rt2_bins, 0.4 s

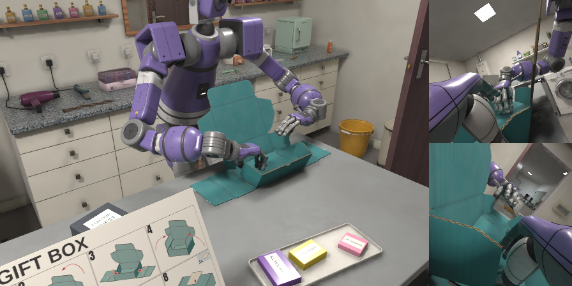R 439 -65 863, 2 35 -94, 2 94 35, 24, tips 15 28 123, 21 67 125, 4 68 125, -13 68 122. L 380 127 905, -4 -73 -68, -31 65 -69, 96, tips 16 13 123, 21 -106 124, 4 -106 126, -13 -107 122. Base. Camera 1214 -752 1467, -74 51 -44, 58 82 -3

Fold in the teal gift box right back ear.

0 128 128 128 128 128 128 110 128 127 128 128 128 128 128 128 128 128 128 128 148 89 147 124 129 111 0 128 128 128 128 128 128 128 128 128 128 128 128 128 128 128
